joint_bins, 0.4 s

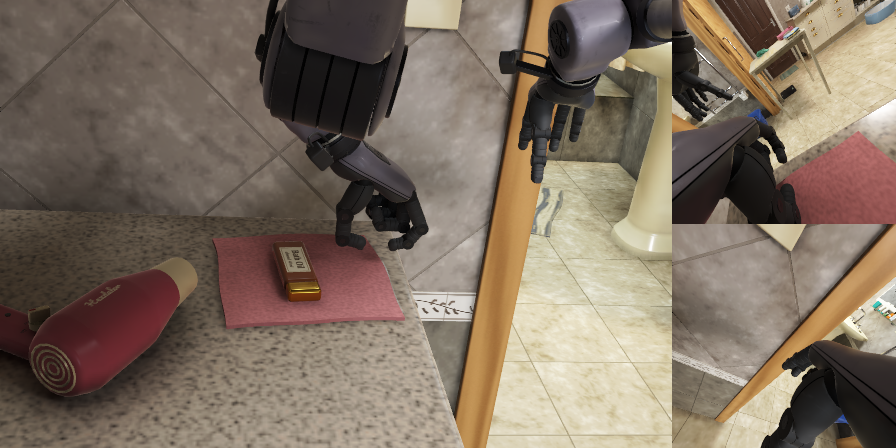R joints 38 -20 33 148 39 -153, 620 57 106, 0 0 -100, 100 0 0, 96, tips 15 -12 123, 26 105 124, 5 106 125, -16 106 122, -40 102 103. L joints 10 9 71 46 -73 -82, 443 245 30, 0 0 -100, -33 94 0, 15, tips 16 -25 108, 23 -65 108, 5 -43 73, -11 -40 65, -27 -38 59. Torso joints 705. Camera -462 206 506, 89 9 -44, 14 -99 8

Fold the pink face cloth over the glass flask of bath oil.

128 128 128 128 128 128 255 128 128 128 128 128 128 128 128 128 128 128 128 128 128 128 130 126 123 122 129 128 44 128 128 128 128 128 128 128 127 128 128 128 128 128 128 128 128
